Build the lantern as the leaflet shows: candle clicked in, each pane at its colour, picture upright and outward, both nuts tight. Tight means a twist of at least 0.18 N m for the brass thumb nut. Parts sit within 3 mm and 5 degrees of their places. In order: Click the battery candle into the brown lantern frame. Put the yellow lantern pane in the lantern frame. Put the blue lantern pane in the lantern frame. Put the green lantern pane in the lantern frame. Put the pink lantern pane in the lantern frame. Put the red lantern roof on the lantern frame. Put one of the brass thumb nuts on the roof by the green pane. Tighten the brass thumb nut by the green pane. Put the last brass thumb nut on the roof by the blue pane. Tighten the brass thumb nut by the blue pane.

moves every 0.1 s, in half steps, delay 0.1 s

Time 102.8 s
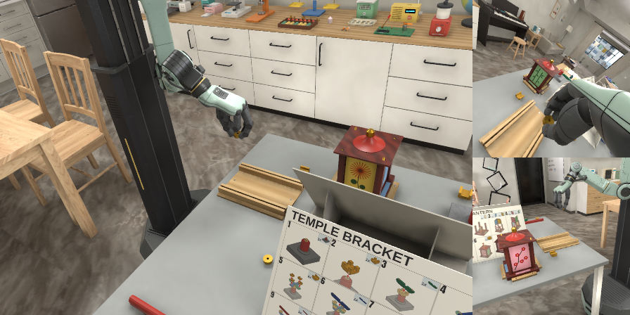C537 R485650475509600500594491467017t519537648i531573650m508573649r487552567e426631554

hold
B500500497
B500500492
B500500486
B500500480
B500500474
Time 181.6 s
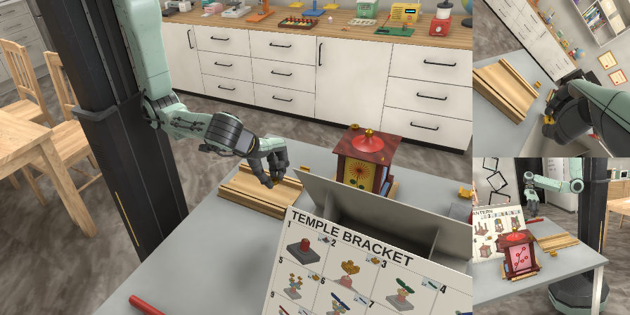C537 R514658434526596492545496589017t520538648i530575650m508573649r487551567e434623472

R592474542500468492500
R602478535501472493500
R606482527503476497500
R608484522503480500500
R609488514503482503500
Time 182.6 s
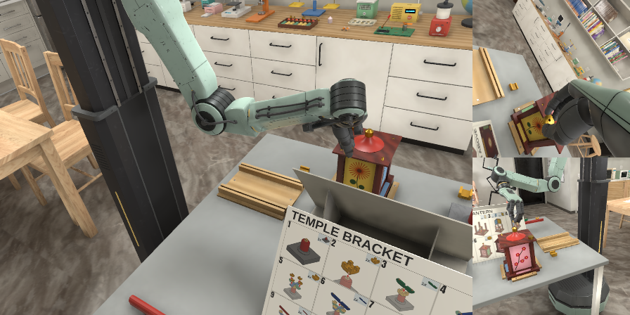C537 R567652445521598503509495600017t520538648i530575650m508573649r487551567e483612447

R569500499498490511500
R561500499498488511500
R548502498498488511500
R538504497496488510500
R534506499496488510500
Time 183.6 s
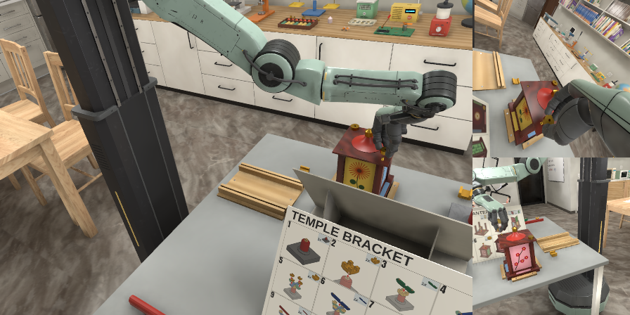C537 R588655444500600500488500599017t519538648i530575650m508573649r487551567e516584441

hold
hold
hold
R500502500
R497504500
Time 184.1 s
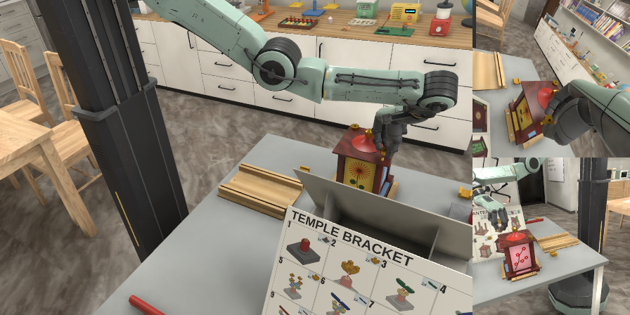C537 R588655444500600500489500599017t519538648i530575650m508573649r487551567e516585441

R496506502
R496508502
R499508501
R499508501
R500508500
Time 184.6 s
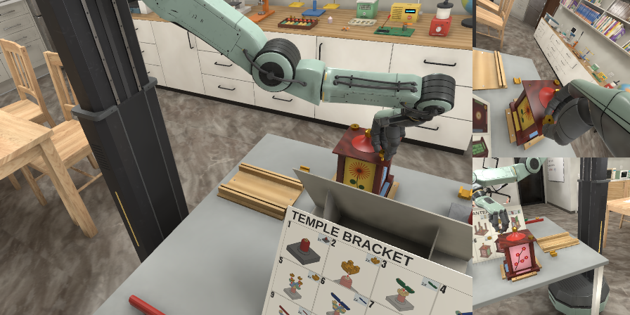C537 R587657445500600500489500599017t519538648i530575650m508573649r487551567e515585441

R500510500
R500508500
R500508500
R500506500
hold
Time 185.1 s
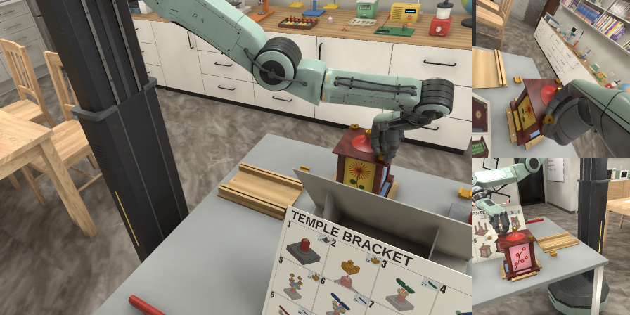C537 R587659445500600500489500599017t519538648i531575650m508573649r487551567e516584441

hold
R500502500500502500500t500512497i499492498
R499502499500508500500t500513497m500494498
R499500499500526500500t500513496
R499500499499542501500t501513496
R499502499500550500500
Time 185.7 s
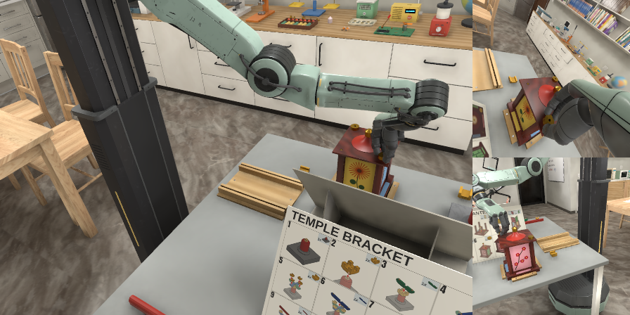C537 R587659445500600500507500600017t518538648i531574650m508574650r487551567e509592442

R499502499500554500500
R499502499500562500500
R499502499499572499500
R497502500499574499500
R497502500500574500500
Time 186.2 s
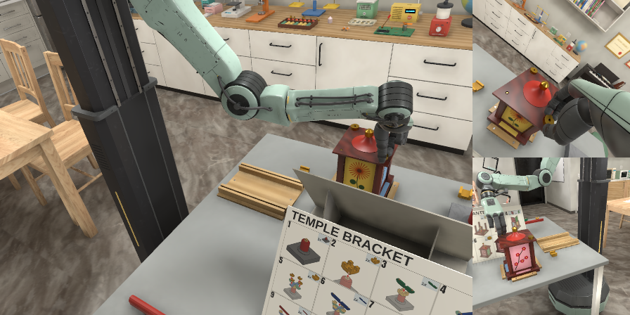C537 R586659445500600500568500573017t518538648i531574650m508574650r487551567e491608447

R497502500500574500500
R497502500499572499500t503513496m500493497
R499500501499568499500
R499500501499564499500
R499502501499564499500
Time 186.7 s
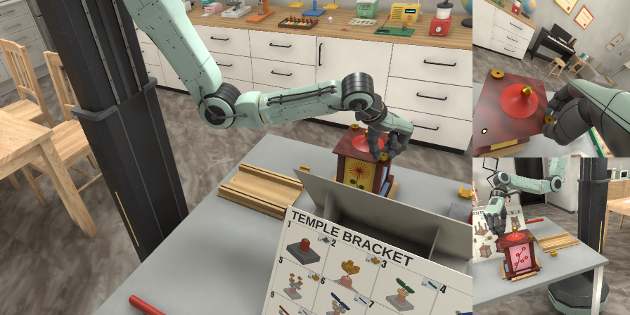C537 R586659445500600500599500517017t519538648i531574650m508574649r487551567e476616456

R499500501500564500500
R497500503500562500500
R499500501499562499500
R499500501499562499500
R497500503499562501500
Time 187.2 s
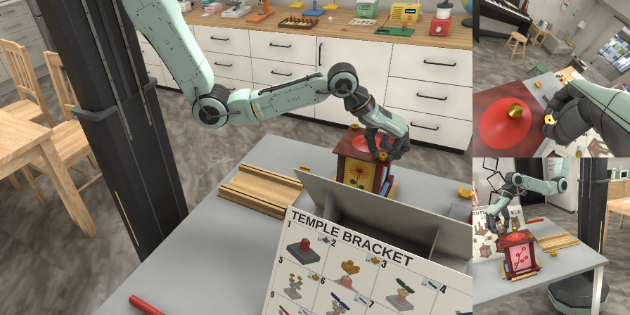C537 R586659445501600500593499464017t519538648i531575650m508574649r487551567e472618462

R500500503499562501500
R500500503499562501500
R500500503499564501500
R500500503499568501500
R500500503500572500500
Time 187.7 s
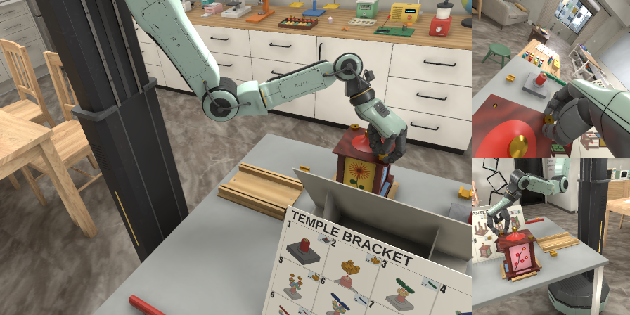C537 R587659445501600500550500413017t519538648i531575650m508574649r487551567e481615467

R500500503500576500500t503513497i498491497
R500500503500580503500
R502500504500578503500
R503500503499574501500
R501500501499574501500
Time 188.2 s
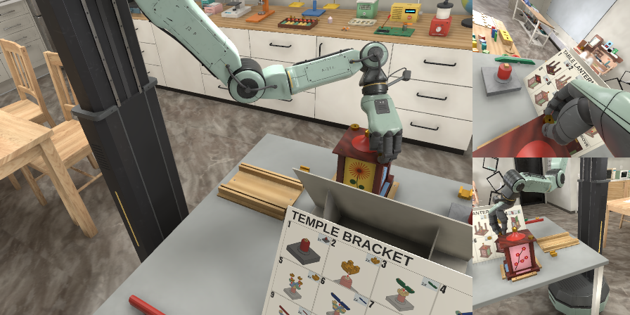C537 R587660446501600499480500402017t520538648i531575650m508574649r487551567e500603471

R501500501501564501500
R501500501501552501500
R501500501501546501500
R501500501501546501500
R501500501501542501500t501510497i499493498m500495498
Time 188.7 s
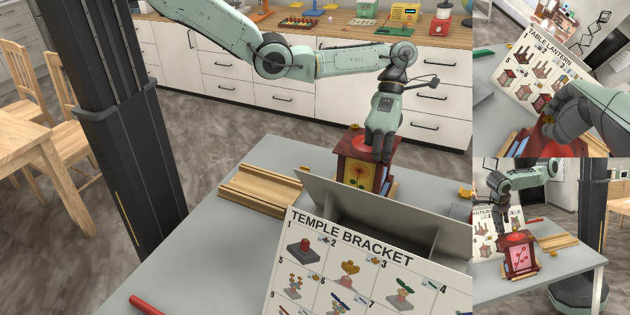C537 R587659445501600500436500423017t520538648i531575650m508574649r487551567e517587469

R501500501501526501500t500503499i500498499m500498499
Rt500499500i500501500m500501500
R501500501500486500500
R500500503500466500500t501499500
R499498501500458500500t500499500i500501500m500501500
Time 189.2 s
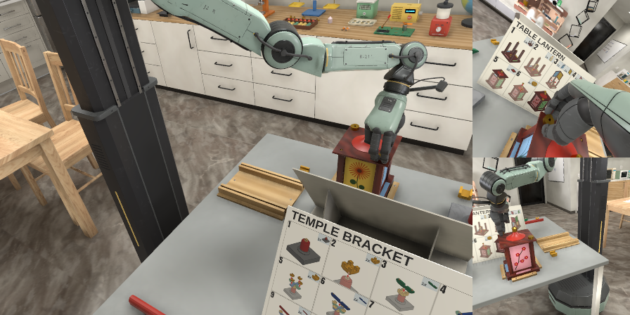C537 R587659446500600500443500418021t520537648i531577650m508575650r487551567e517587470

R500498500500458500500t500497500i500502500m500503500
R500498500500456500500t500495500i499505500m500506500r500499503
R499498501500444500500i500504500m500506500r500498507
R499500501499434499500i500501500r500497508
R497502500499428499500m500501500r500499507
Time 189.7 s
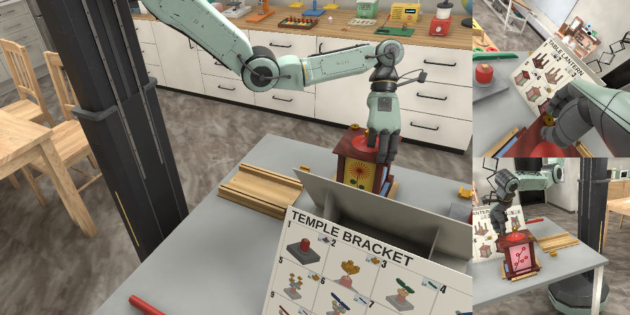C537 R587659446500600500486500401031t520532648i531582650m508582650r487549574e501603471

R496500499499424499500m500499500r500500505
R496500499500422500500r500500503
R499502499500424500500
R499502499500426497500r500500501
R499502499500428497500
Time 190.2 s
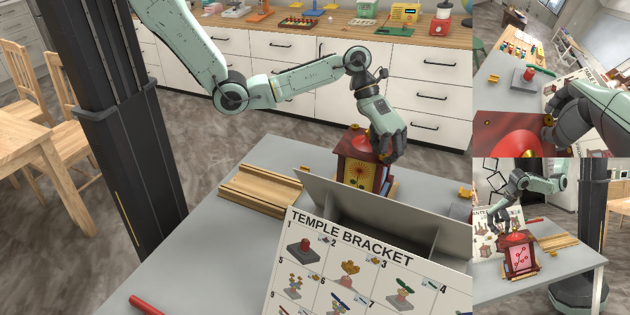C537 R586659446499600499561500421030t520532648i531581650m508581650r487548579e481615467

R499500499501432499500
R499500499501436499500
R499502499501438499500
R500502497501438499500
R500502497501440499500
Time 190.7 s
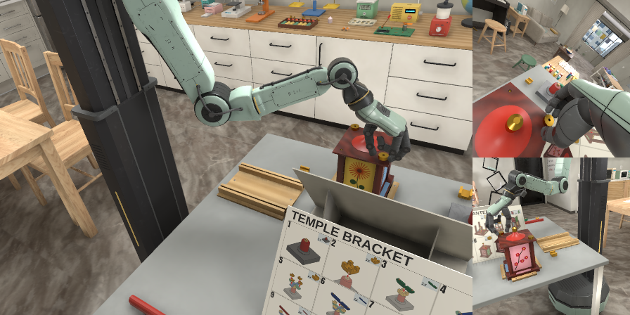C537 R586659445500600499596500471030t520532648i531581650m508581650r487549580e472618462

R501500499503440500500
R500500500501440501500
R501500499503440500500
R500502497503438500500
R500500497503438500500
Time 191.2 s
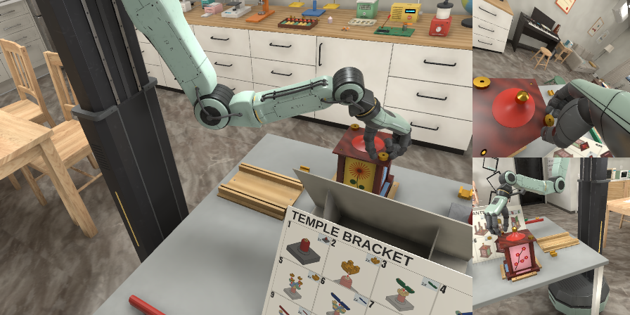C537 R586659445500600499597500523030t520532648i531581650m508581650r487549580e476616456

R501500499501434501500
R501498499501432501500
R501500499501430501500
R501502499501426501500
R501500499501426501500
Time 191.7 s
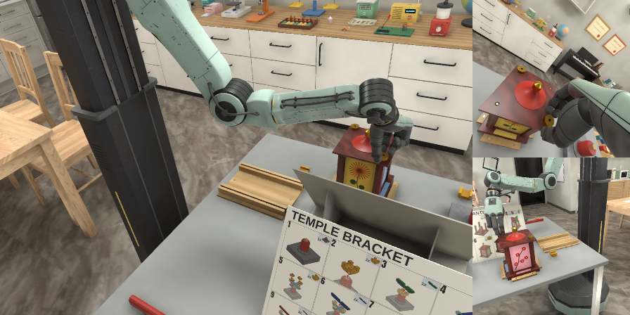C537 R586659445501600499556500583030t520532648i531581650m508581650r487549580e490608448

R501500499501426501500t500501500i500498500m500498500
R501500499500434503500t500504500i500495500m500495500
R500500500500444503500i500495500
R500500500500448503500t500504500i500495500m500495500
R500500500501454501500t500503500i500495500m500495500
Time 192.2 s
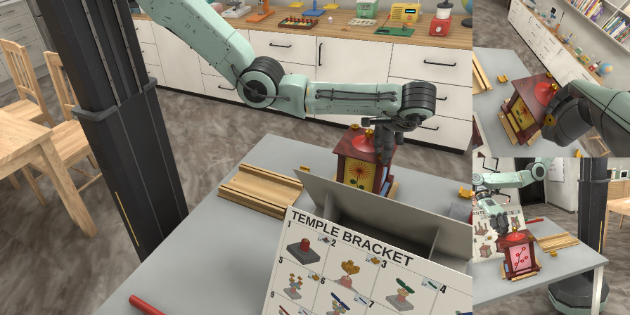C537 R587660445501600499506501600022t520535648i531576650m508576650r487549580e509592442

R500498500501474501500t499503500i500499500m500501500
R500498500499492501500t500502499i499497499m500499499
Rt500508498i499495498m500496498r500500497
R500498500500500500500t501513496i499492497m500493497r500500496
Rt501513496
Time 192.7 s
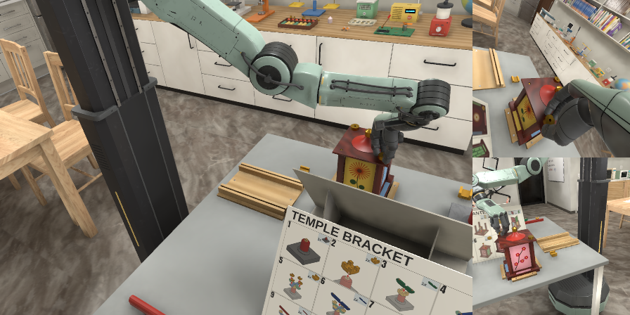C537 R587660445500600500494500600018t520537648i531574650m508575649r487549577e514587441

Rt501513496i499493498m500493498r500500497
Rr500500497
R500498500r500500497
R500496500i498492498r500501497
Rr500501497
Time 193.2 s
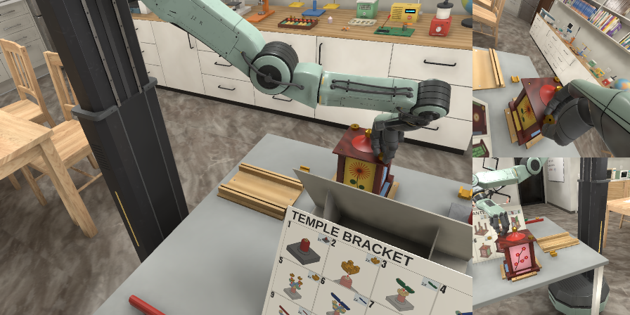C537 R587660445500600500494500600017t520538648i531574650m508574650r487549572e514587441

hold
Rr500501497
hold
hold
R499496499500516500500r499501499
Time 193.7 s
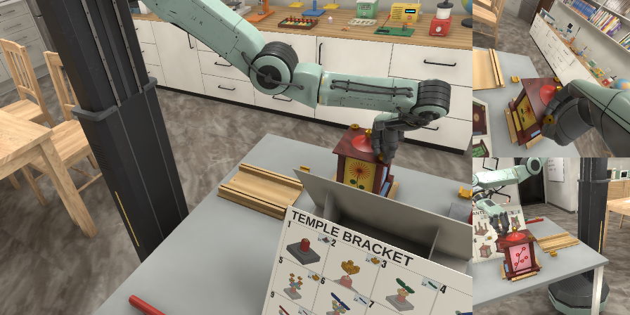C537 R587660445500600500496500600017t520538648i531574650m508574650r487551568e514587441

R499496499500540500500
R497496500500554500500
R497496500500558500500
R497498500499564499500
R499498499500572497500
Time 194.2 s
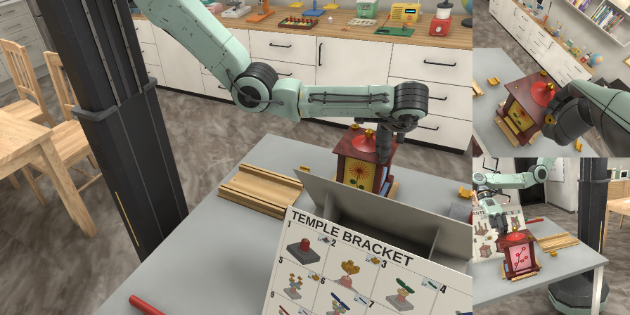C537 R586660445500600499549501587017t520538648i531573650m508574650r486551568e498602445

R497496500501574499500
R499496501500572500500
R499498501499572499500
R499498501499570499500
R497496503499566499500
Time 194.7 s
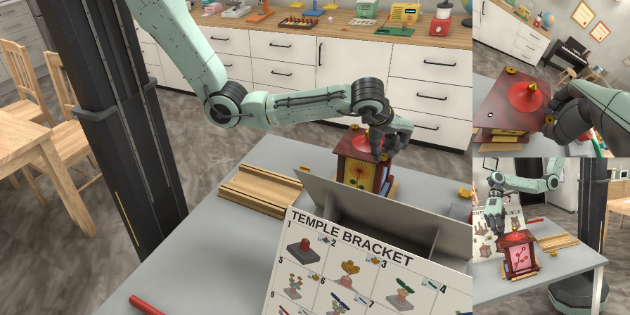C537 R586660445500600500593500536017t519538648i531573650m508574650r486551568e480614453

R499496501499562499500
R499498501500562500500
R499498501500562500500
R499498501497560500500
R499498501497560500500t503513497i499493498m499492497
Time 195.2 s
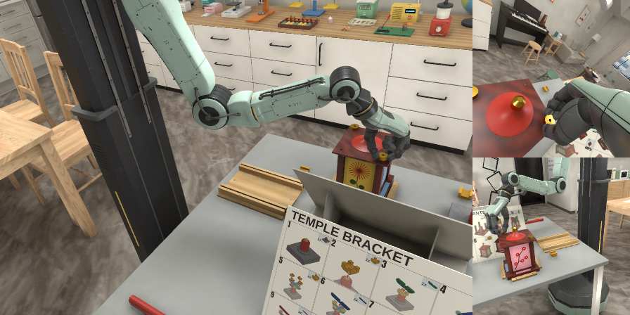C537 R586660445500600500599500484017t519538648i531573650m508574650r486551568e472618460

R499498501499560501500
R499498501499562501500
R500498503499562501500
R500498503499564501500
R500498503499568501500
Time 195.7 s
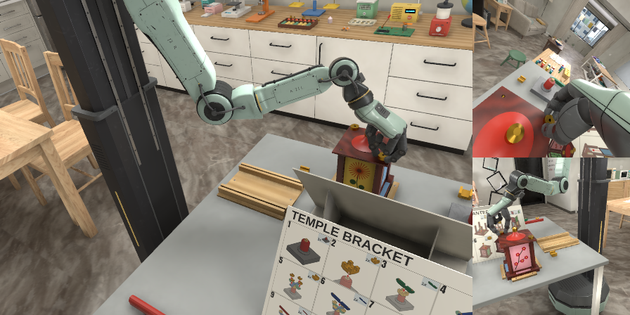C537 R586660445501600500572500431017t521538648i531574650m507574650r486551568e476617465

R500498503499570501500
R500498503500572503500
R501498501500576503500t500512496m500493497
R501498501500578503500
R502496504500576503500
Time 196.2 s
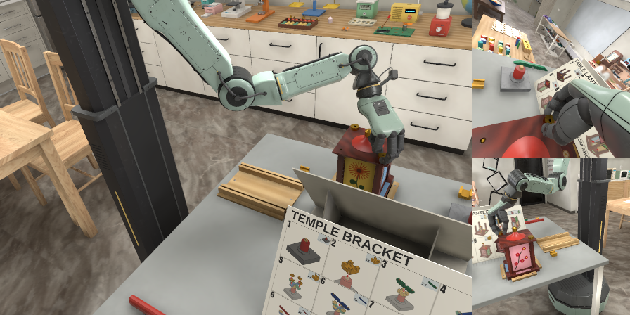C537 R587660445501600500502500400017t520538648i531574650m508574650r486551568e493608470

R500496503500572503500
R500496503500570503500
R499496501500562503500
R499496501502550504500
R499498501503546503500
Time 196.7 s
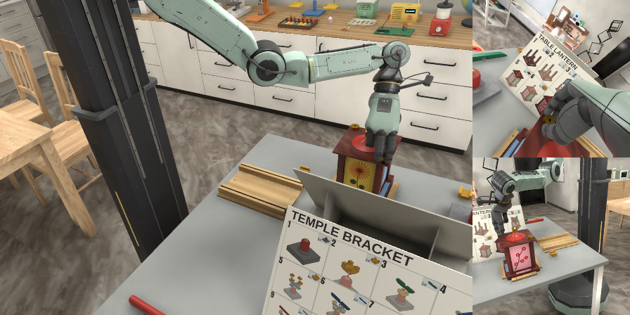C537 R587660445501600499450500413017t520538648i531574650m508574650r486551568e513592470

R500496503501546501500
R499496501501536501500t500506499i499496499m500496499
R499496501501518501500t499500500i500499500m500500501
R499496501501496501500t500499500i500501500m500501500
R499496501500472500500
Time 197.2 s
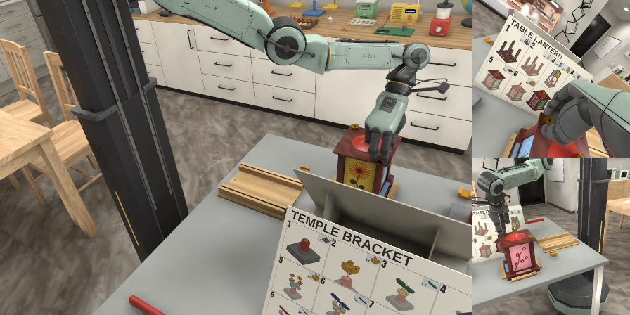C537 R587659446500600500434500425020t520536648i531575651m508576651r486551568e521582469

R497498503500460500500t500499500i500501500m500500499
R497498503500458500500m500501500
R499496501500456500500t500495500i499505500m500505500r500500501
R499498499500448500500i499506499m500507499r500498505
R499500499499438499500m500505499r501499506
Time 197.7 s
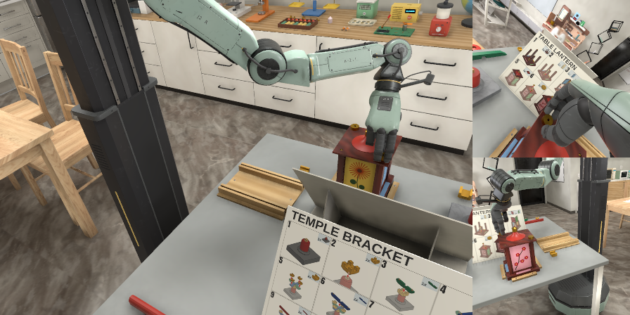C537 R587659446500600501474501403030t520532648i531581650m508581650r486550571e507598471

R497502500499430499500i500501499m500501500r501499507
R497502500499426499500i500499500r500499506
R497500500499424499500r500499505
R499502499500422500500r500499503
R497502497500424500500
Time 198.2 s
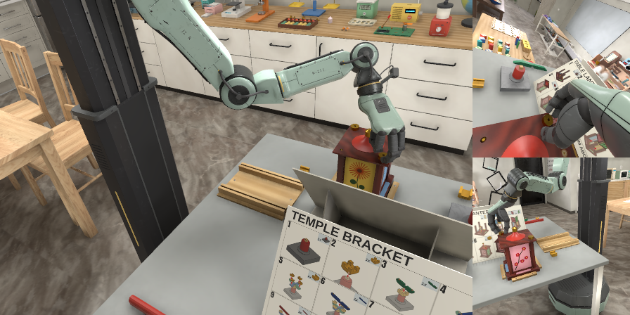C537 R587659446499600500538500408031t520531648i531581650m508581650r487549579e486612468

R497502497501428499500
R499500499501432499500
R499500499501434499500
R501502499501436499500
R501502499501438499500
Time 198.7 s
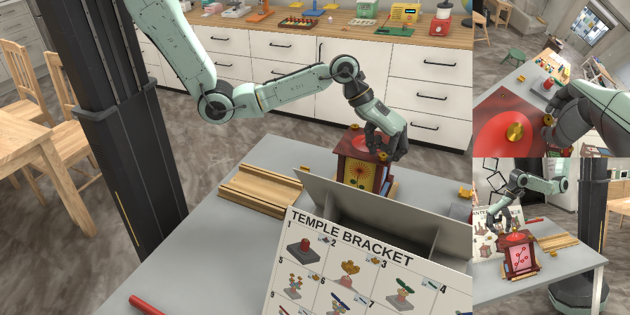C537 R586658446499600499590500456031t520531648i531581650m508581650r487548579e474618463

R500502497501440499500
R500502497501440499500
R500500497503440500500
R500500497503440500500
R501502499503440500500
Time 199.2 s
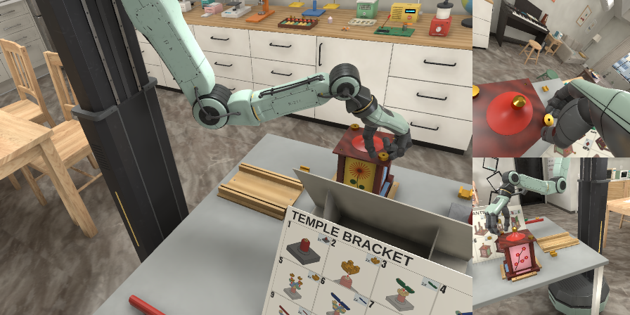C537 R586658445500600499600500507031t520531648i531581650m508581650r487548579e474617458

R501502499503438500500
R501500499501436501500
R500500497501434501500
R501500499501430501500
R503500497501428501500
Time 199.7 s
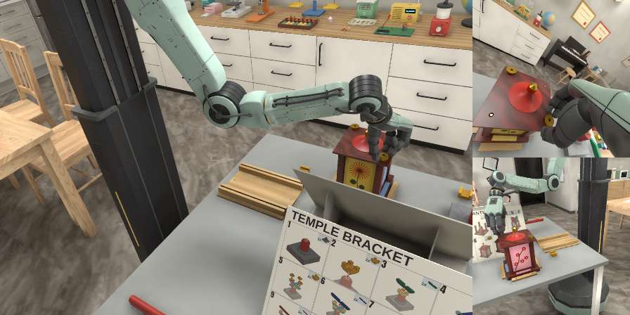C537 R586659445501600499572500570031t520531648i531581650m508581650r487548579e485611450

R501500499503426503500
R501502499503426503500i500499500
R501500499501432501500t500503500i500496500m501496500
R501500499501440501500t500504500i500495500m501495500
R500500500500446503500i500495500m500495500
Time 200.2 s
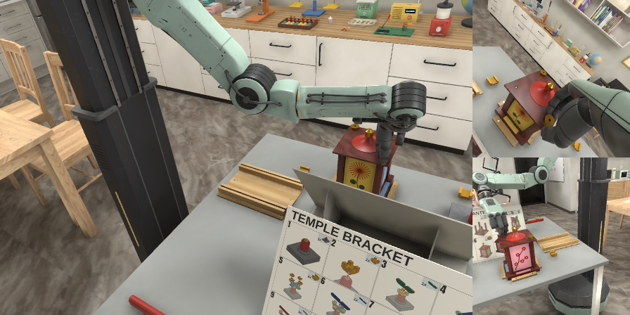C537 R587659445501600500520500598025t520534648i531578650m508578650r487548579e504597443

R500500500500450503500t499503500i500495500m500495500
R500500500499466501500t499503501i500499500m499500500
R500500500500486500500i500501500m500501500
R499498499500496500500t500501500i500498500m500498500
Rt501506498i499494499m500495499r500500499
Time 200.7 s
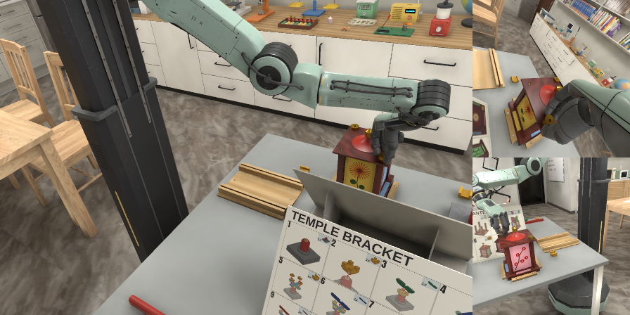C537 R587659445500600500494500600020t519537649i531576650m508577650r487548579e513587441

Rt501511496i499492498m500492497r500500496
Rt501513495i499492497m500491496
Rt501513496r500500496
Rr500500497
R499498499500510500500r500500497
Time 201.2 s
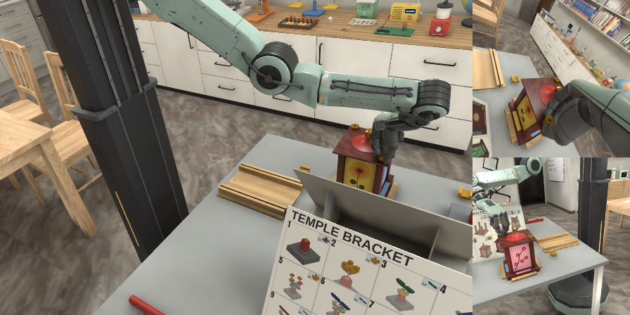C537 R587660445500600500495500600017t519538648i531573650m508575650r487548573e513587441

R499498499500532500500r500501497
R499498499500548500500
R499498499500554500500r500501497
R499500499500562500500
R497500500500570500500t502513496r500501498
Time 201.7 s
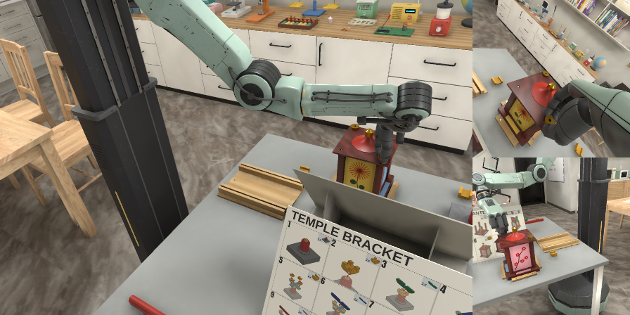C537 R587660445499600500544500590017t519538648i531573650m508575650r487550569e500601444

R497498500500574497500
R497498500500574497500r500502498
R497500500499574499500
R499500501500572500500
R499498501500568500500
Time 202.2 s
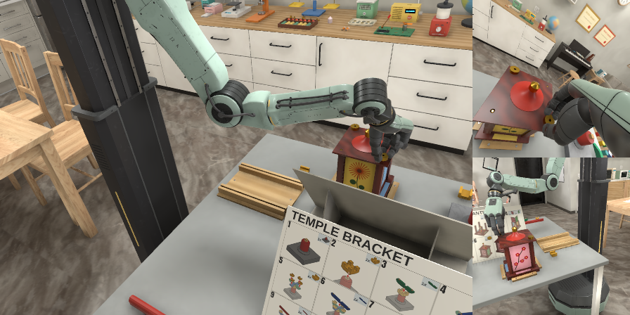C537 R586660445499600500588500547017t519538648i531573650m508575650r487552567e481614452

R499498501499564499500
R499498501499562499500
R499498501499562499500
R499498501499562499500
R499498501497560500500
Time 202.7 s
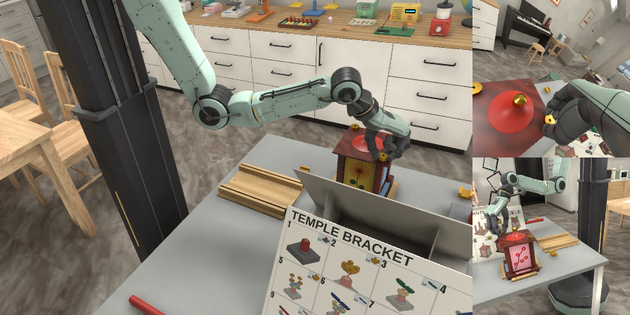C537 R586660445500600501599500488017t519539648i531573650m508575650r487552567e472618460

R499498501499560501500
R499498501500562500500
R500498503497562500500
R500498503497562500500
R500498503499566501500
